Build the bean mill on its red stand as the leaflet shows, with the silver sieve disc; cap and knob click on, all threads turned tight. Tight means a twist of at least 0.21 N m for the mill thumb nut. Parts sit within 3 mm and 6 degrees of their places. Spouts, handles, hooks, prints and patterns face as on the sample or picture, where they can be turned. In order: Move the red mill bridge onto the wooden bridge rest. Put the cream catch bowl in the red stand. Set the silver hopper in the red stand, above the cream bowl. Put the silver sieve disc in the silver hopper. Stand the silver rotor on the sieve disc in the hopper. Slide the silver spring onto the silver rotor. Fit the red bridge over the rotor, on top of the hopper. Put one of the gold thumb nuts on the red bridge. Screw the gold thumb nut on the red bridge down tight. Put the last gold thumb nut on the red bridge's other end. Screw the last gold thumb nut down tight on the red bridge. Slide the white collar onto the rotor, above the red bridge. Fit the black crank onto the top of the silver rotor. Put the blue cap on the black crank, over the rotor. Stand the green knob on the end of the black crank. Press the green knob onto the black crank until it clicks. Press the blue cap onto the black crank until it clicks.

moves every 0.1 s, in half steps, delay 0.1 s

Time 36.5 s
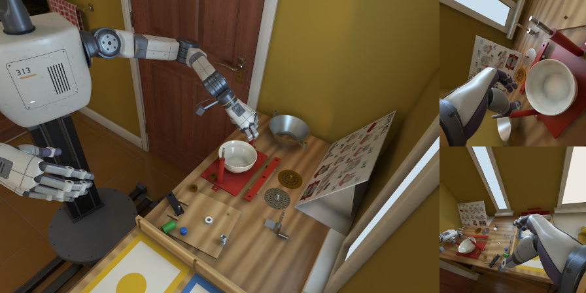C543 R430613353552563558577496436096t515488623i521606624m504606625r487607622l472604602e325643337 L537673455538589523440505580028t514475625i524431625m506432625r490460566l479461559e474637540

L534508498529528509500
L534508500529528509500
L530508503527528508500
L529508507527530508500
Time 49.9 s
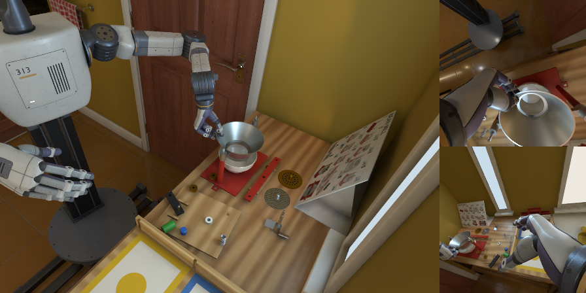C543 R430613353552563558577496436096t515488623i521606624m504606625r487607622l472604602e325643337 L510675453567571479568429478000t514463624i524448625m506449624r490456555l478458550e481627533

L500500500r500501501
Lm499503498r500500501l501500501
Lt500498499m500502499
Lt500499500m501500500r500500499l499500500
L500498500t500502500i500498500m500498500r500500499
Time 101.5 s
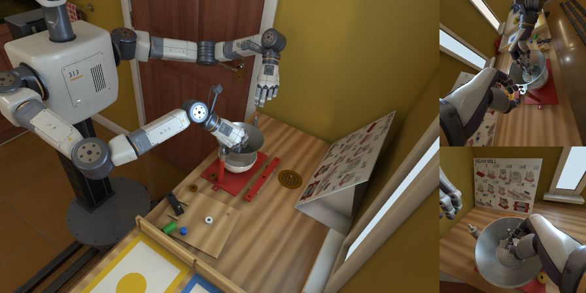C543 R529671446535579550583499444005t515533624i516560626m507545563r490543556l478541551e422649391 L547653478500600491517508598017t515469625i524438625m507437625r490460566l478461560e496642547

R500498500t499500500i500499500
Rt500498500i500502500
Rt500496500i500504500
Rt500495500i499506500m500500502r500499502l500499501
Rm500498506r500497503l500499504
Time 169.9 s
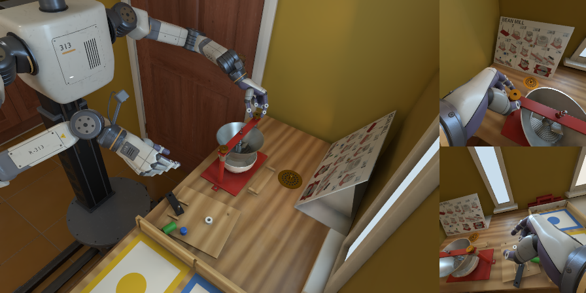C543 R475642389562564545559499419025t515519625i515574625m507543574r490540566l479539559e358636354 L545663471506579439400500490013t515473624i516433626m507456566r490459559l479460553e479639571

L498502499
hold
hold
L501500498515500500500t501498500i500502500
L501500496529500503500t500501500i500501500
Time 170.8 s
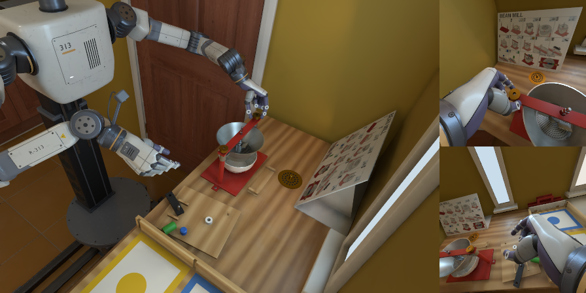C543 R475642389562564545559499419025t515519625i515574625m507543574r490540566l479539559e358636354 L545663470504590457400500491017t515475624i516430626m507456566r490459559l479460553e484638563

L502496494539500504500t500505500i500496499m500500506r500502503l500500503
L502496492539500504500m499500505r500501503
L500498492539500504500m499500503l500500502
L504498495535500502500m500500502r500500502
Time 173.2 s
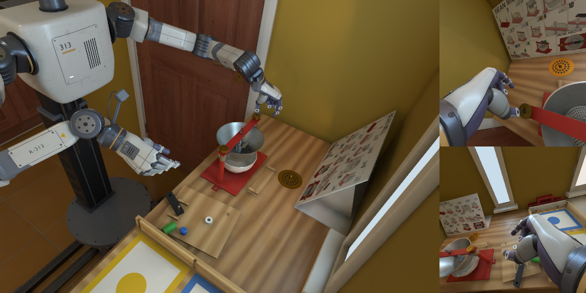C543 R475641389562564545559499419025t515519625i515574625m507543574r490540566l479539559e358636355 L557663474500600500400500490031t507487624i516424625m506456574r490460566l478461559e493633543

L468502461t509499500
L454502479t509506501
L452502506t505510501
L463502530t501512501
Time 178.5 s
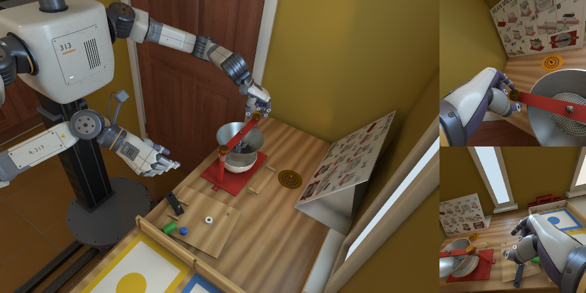C543 R475642389562564545559499419025t515519625i515574625m507543574r490540566l479539559e358636354 L545663470500600499400500490022t515479624i515427625m506457574r490460566l479461560e493635544

Lt500495500i500505500
Lt500496500i500505500
Lt500500499i500501500
Lt501489497i501512497m500500499r500500498l500500499
Lt502477493i503522492m500500497r500500497l501500497
Lt503469489i505530488r500500497
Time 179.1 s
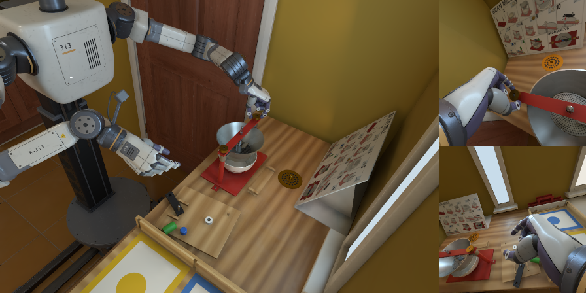C543 R475642389562564545559499419025t515519625i515574625m507543574r490540566l479539559e358636354 L545663470500600500400500490013t515473624i515433625m506457574r490460565l478461559e492635544

L500498500500506500500m500500497r500500497l501499497
L500498500500532500500m500500497r500500497
L500498500500562500500i505529488m500500497r500500497l500500498
L500498500500580500500m500500497r500500497l500500498
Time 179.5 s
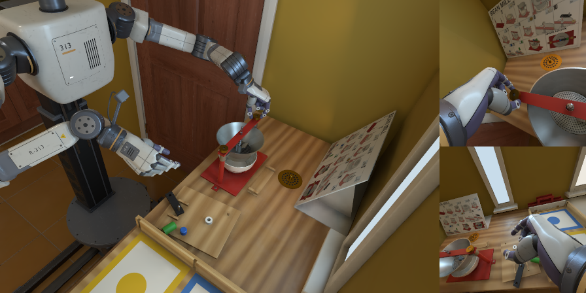C543 R475642389562564545559499419025t515519625i515574625m507543574r490540566l479539559e358636354 L545663470500600500400500498012t516472624i515434625m506456570r490460562l479460556e492634546

L500500500500584500500
L499500497498586499500m500500497r500499497l500499498
L499498497498580499500
L501498503498552499500m500500497r500499498l500499498
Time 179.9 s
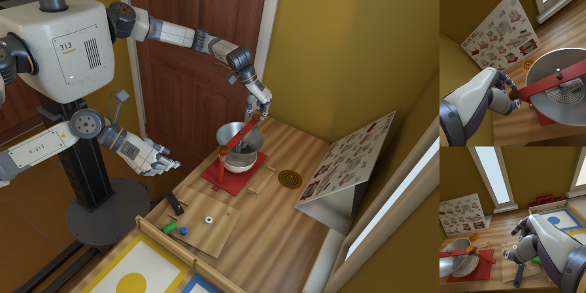C543 R475642389562564545559499419025t515519625i515574625m507543574r490540566l479539559e358636354 L545663470500600500415500552010t517471624i520436625m506456567r490460559l479460554e490632556

hold
L501500503500504500500t499470488m500499498r500499499l500499498
hold
hold
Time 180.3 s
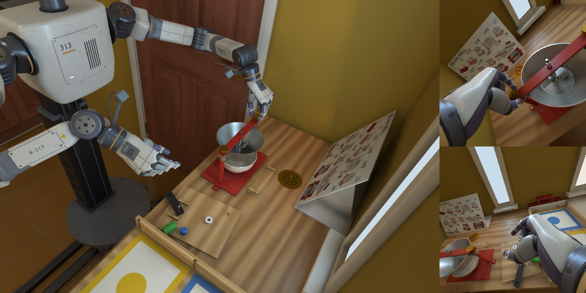C543 R475642389562564545559499419025t515519625i515574625m507543574r490540566l479539559e358636354 L545663470500600499429501570011t519472624i520436625m506456564r490459557l478458551e489631559

L501500503500488500500t499485496i499515495
L501500503500478500500t500501500i500501500m500501501l500500501
L501500503500472500500t500502500i501498500
L501500503500470500500t500504500i501496500e504496495
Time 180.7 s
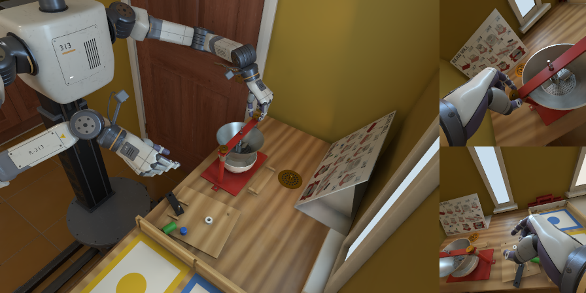C543 R475642389562564545559499419025t515519625i515574625m507543574r490540566l479539559e358636354 L545663470500600499424501564012t519473624i519435625m506456563r490458557l478458551e489632558

L501500504491468501500t500504500i501496500
L499500504483470501500
L499502504477470499500t498503500i498499500m500500503r500501502l501502502
L499502504477470499500t497502500i496499500m500500506r500501504l500501503
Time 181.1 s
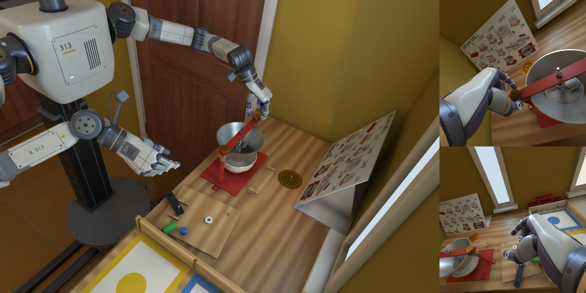C543 R475642389562564545559499419025t515519625i515574625m507543574r490540566l479539559e358636354 L545663470500600493412503547019t519477624i521430626m506456564r490458557l478458551e489632559

L499502504477470501500i496498500m500500506l501502505
L499500504477470501500t498500500i497498500m500500506r500501506
L499500504477470499500m500500504l500500502
L497500503475470499500t499500500i499499500m500500503r500500504l500500502
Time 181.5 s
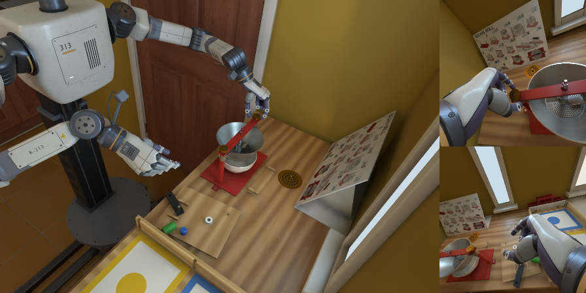C543 R475642389562564545559499419025t515519625i515574625m507543574r490540566l479539559e358636354 L545663471503597478404509526021t516479624i517429626m506457571r490459562l479460556e486634563

L497502503475470499500
L499502504477470501500i499500500l501501502
L499504504477470501500
L499502504477470499500l500500501
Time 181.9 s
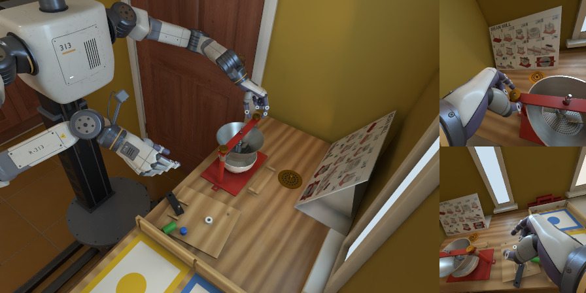C543 R475642389562564545559499419025t515519625i515574625m507543574r490540566l479539559e358636354 L545663471510592463401512503022t516479624i516428626m506457574r490460565l479461558e483637565

L497504503477470499500
L497502501477470499500
L496502501477470501500
L497502501477470501500e490520497
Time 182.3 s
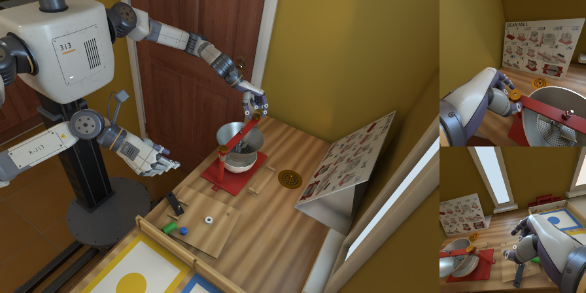C543 R475642389562564545559499419025t515519625i515574625m507543574r490540566l479539559e358636354 L545663471519585451402511481022t515479624i515428626m506457574r491459566l479461559e481641566

L497502503477470499500
L497504501477470499500t500499500i500502500
L497504501477470499500t500490498i501510498m500500499r500500499l500500499
L497504501477472499500t499499500i500502500m500500501r499500500l501500500
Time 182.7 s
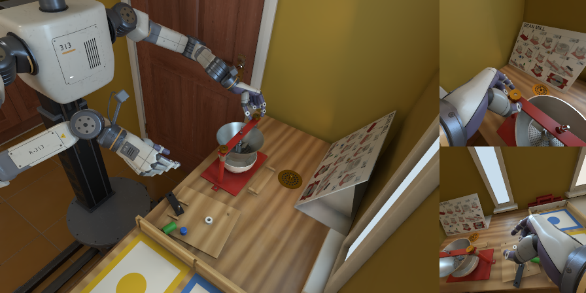C543 R475642389562564545559499419025t515519625i515574625m507543574r490540566l479539559e358636354 L545663471530577443409506459021t516479624i515428626m506457574r491459566l478461559e479646565

L497502501485482500500t501487497i501512497m500500499r500500499l501500499
Lt500502501i499497501m500500501r500500501l500500501
hold
Lt500496500i500504500
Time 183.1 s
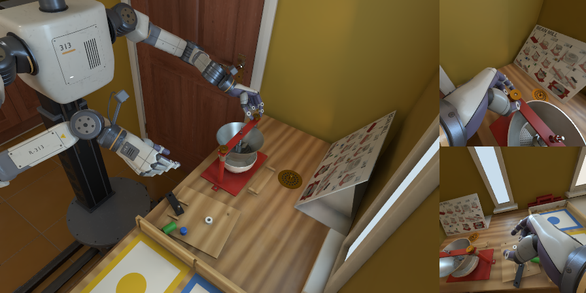C543 R475642389562564545559499419025t515519625i515574625m507543574r490540566l479539559e358636354 L545664471538570440415500447014t515474624i515433625m506457573r490460565l479461559e478650563

Lt502477493i503523492m500500498r500500498l500500498
Lt504462484i506537483m500500497r500500497l501500497
Lt505460481i508539480m500500497
L502498501500502500500m500500497r500500497l501499497
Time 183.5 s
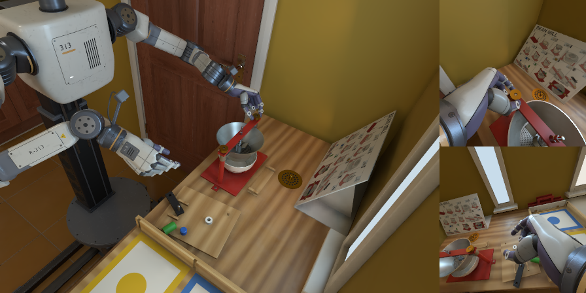C543 R475642389562564545559499419025t515519625i515574625m507543574r490540566l479539559e358636354 L545664471538571440415501447011t515472624i515435625m507457572r490460564l479461558e478650563

L504498501500516500500m500500497r500500497
L506500502500530500500t504461481m500500497l500500498e498468541
L506500502500538500500m500500497r500500497l500500498
L506500502500542500500
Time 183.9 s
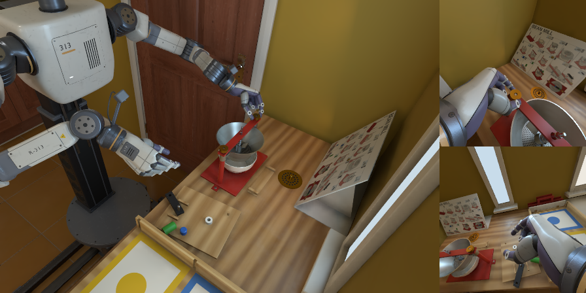C543 R475642389562564545559499419025t515519625i515574625m507543574r490540566l479539559e358636354 L545664471532571437410501456011t517472624i515435625m507457568r490460561l479460555e477647566

L506500500500542500500m500500497r500499497l500499498
L506500500500542500500
L506498500499542502500
L504500499497542501500t501460480m500499498r499499498l500499499
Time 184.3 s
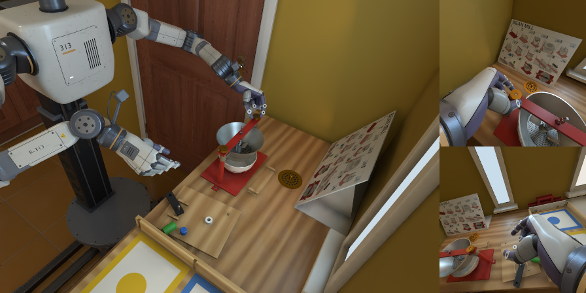C543 R475641389562564545559499419025t515519625i515574625m507543574r490540566l479539559e358636354 L545664471514571431402501482011t518472624i515435624m507457565r491459558l479459552e477640574

L505498497497542501500
L505498497500542500500
L505500491500544500500
L505500489500542500500
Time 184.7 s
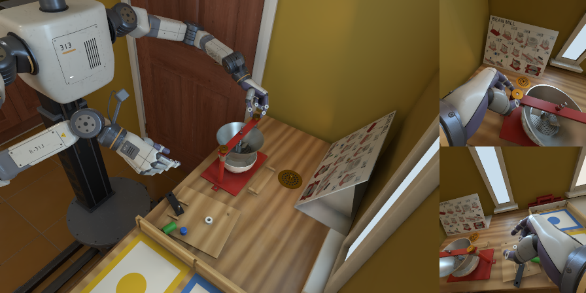C543 R475641389562564545559499419025t515519625i515574625m507543574r490540566l479539559e358636354 L546664473493571430400500509009t515470623i515436624m507456563r490458556l478458551e478633577

L504500489498542499500
L502500486498542499500
L500498485499542502500
L496498480499542502500t506464483i507533482m500499500r500499500
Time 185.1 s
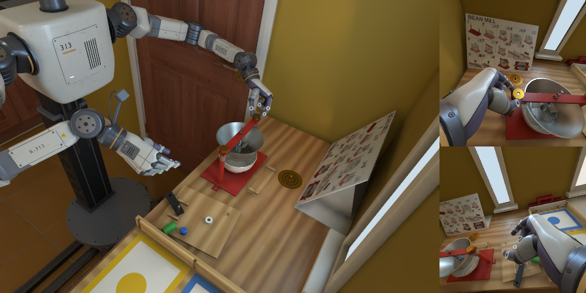C543 R476641389562564545559499419025t515519625i515574625m507543574r490540566l479539559e358636354 L547664473476571434407501536004t514467623i516440623m507456563r490458556l478458551e480633574

L492498479499530502500e517512465
Lt508467483i507533481
hold
L483498480498504499500
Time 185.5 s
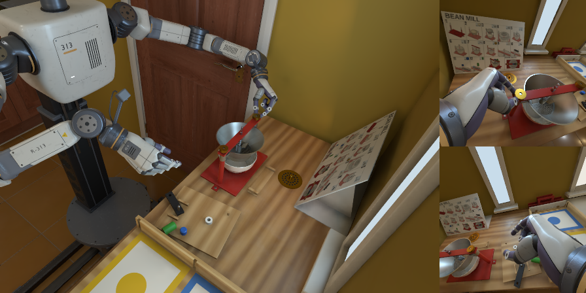C543 R476642389562564545559499419025t515519625i515574625m507543574r490540566l479539559e358636354 L548664474463571440415500552001t512464622i516442623m507455563r490457556l478458551e483635569

hold
hold
Lt507470485i506530484m500500501
L484496478t505487495i503513495m500500502r500500503l501502502
Lt503508501i500492501m499500506r500502508l501502506
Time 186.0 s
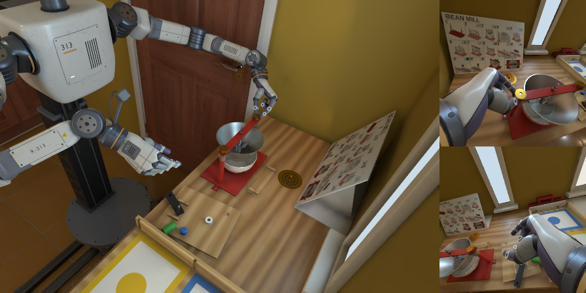C543 R476642389562565545559499419025t515519625i515574625m507543574r490540566l479539559e358636354 L548664474464571440415501552001t512464622i516442624m507455564r490457557l478459552e482635569

Lt503516502i499484502m499501506r500501506l501502507
Lt504518503i498482502m500501505l500501505
Lt504514502i499488501m500500503r500500502
Lt502505500i500497500m500500502r500500502l500500501
